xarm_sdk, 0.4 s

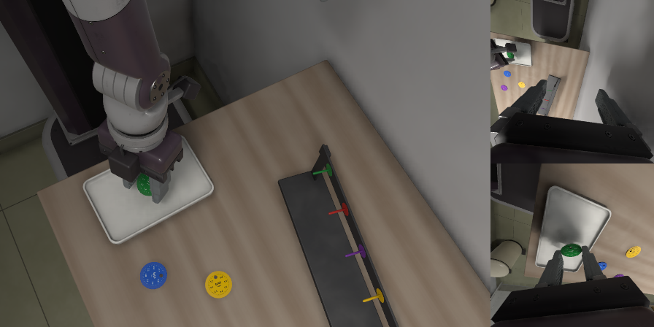R 333 -26 48, 16 -13 -98, 84 55 6, 37. L 315 269 313, 0 0 -100, 0 100 0, 94. Camera 585 -56 720, -29 24 -93, 49 87 7
right.set_servo_cartesian([332.8, -26.2, 48.0, 176.3, 11.4, 122.4])
right.set_gripper_position(335)
left.set_servo_cartesian([315.3, 268.6, 312.6, 180.0, -0.1, 180.0])
left.set_gripper_position(850)

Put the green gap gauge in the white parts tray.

right.set_servo_cartesian([331.3, -27.4, 40.0, 179.6, 14.8, 125.3])
right.set_gripper_position(247)
left.set_servo_cartesian([315.7, 269.2, 312.2, 180.0, -0.1, 180.0])
